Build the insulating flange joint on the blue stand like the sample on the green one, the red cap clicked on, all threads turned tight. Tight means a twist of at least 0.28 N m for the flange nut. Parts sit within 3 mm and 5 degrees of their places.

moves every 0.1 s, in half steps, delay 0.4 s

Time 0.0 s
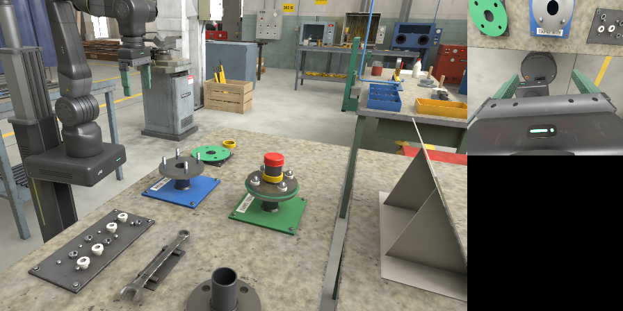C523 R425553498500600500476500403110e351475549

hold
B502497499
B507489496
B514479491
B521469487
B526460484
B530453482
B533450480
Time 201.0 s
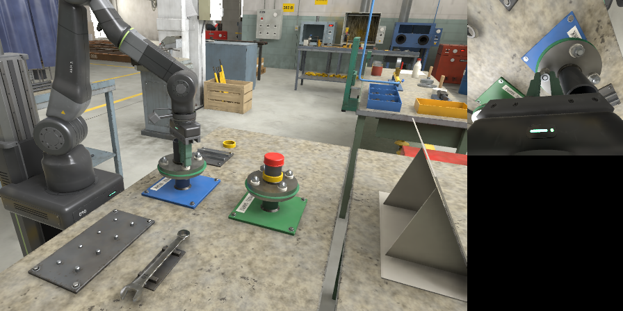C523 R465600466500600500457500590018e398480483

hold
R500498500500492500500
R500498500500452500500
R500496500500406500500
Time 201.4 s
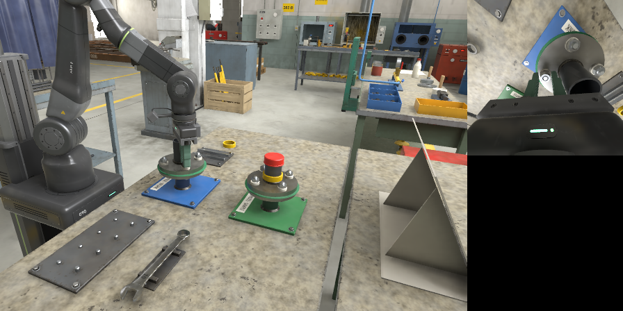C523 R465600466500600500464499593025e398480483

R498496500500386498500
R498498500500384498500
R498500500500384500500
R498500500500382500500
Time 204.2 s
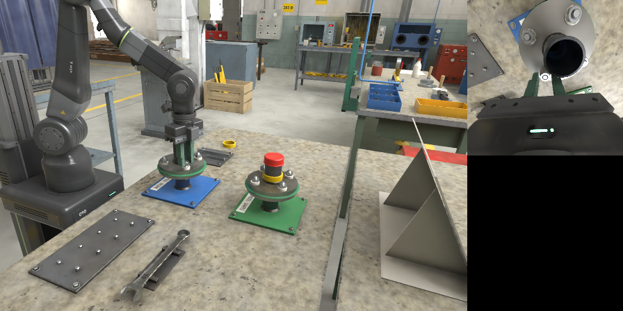C523 R465600466500600501563500578018e398480483

R498500500500550500500
R498500500500594500500
R498500500500614500500
R498500500500618500500
R498500500500618500500
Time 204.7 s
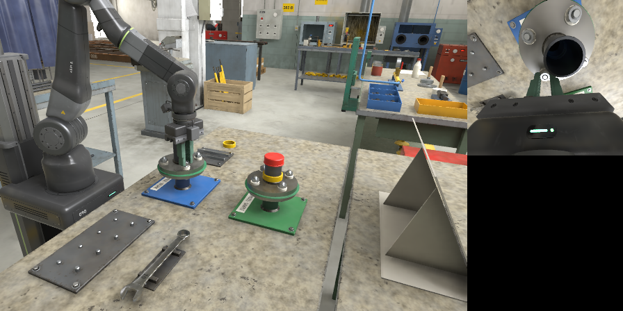C523 R465600466500600500568500573018e398480483

R498500500500616500500
R500500500500616500500
R500500500500618500500
R500500500500618500500
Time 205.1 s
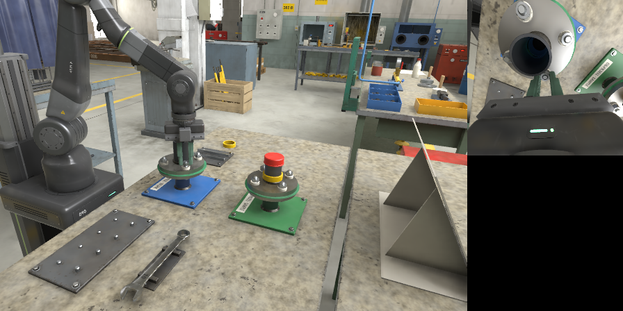C523 R465600466500600500600500496018e398480483

R500500500500618500500
R500500500500618500500
R500500500500616500500
R500500500500616500500
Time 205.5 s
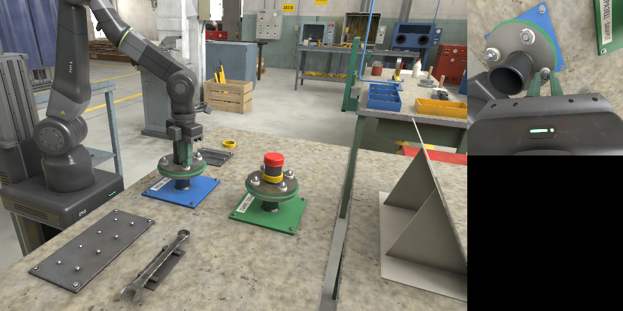C523 R465600466500600500559500419018e398480483

R500500498500618500500
R500500498500618500500
R500500498500618500500
R500500498500618500500
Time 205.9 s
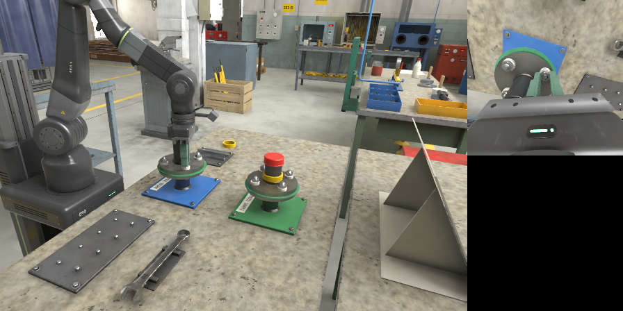C523 R465600466500600500474500403018e398480483

R500500498500616500500
R500500498500616500500
R500500498500618500500
R500500498500618500500
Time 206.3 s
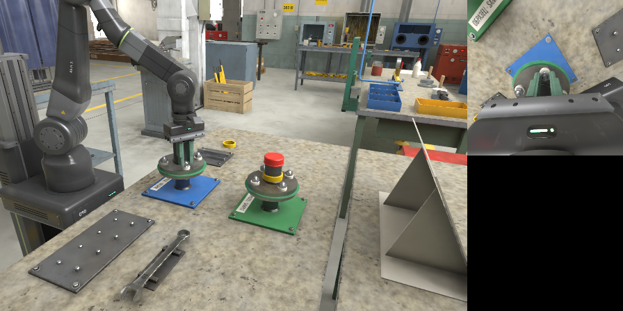C523 R465600466500600500408500461018e398480483

R498500498500614500500
R498500498500600500500
R498500498500580500500
R498500498500546500500
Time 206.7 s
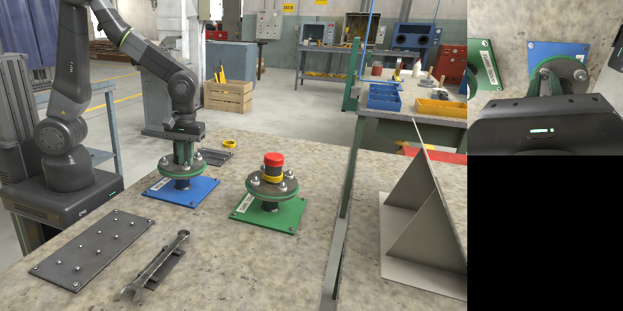C523 R465600466500600500412500547018e398480483

R498500498500516500500
hold
hold
R498500498500500500510
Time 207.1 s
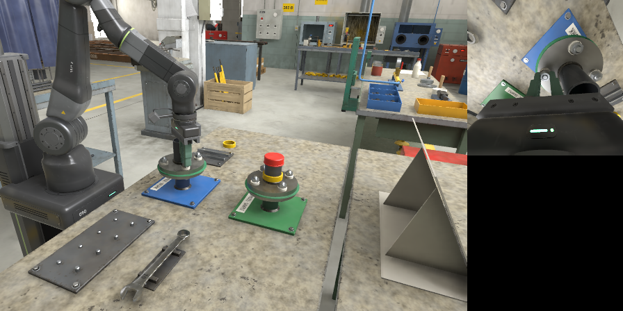C523 R465600466500600500461500592018e398480483

R498500498500500500507
hold
R498500498500498500500
hold
hold
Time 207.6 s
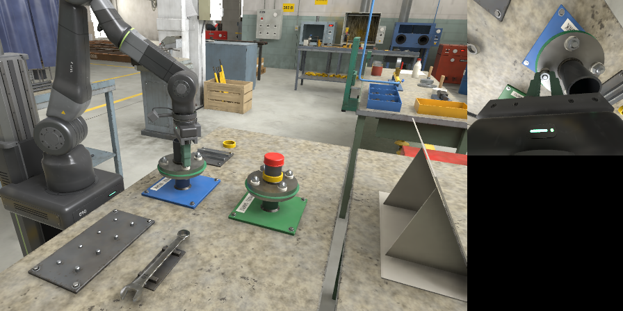C523 R465600466500600500465500594018e398480483

R498498500500492500500
R498498500500450500500
R500498500500406498500
R500500500500386500500
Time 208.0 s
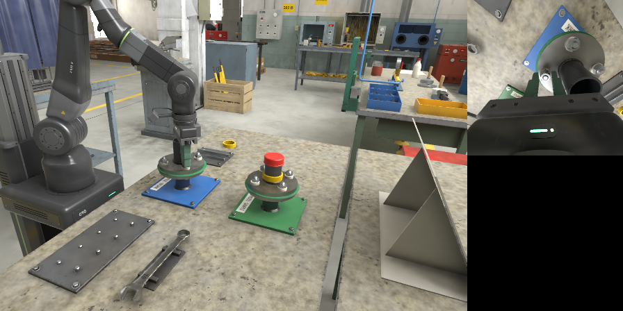C523 R465600466499600500464500593025e398480483

R498500500500382500500
R498500500500382500500
R498498498500384500500
R498498498500384500500
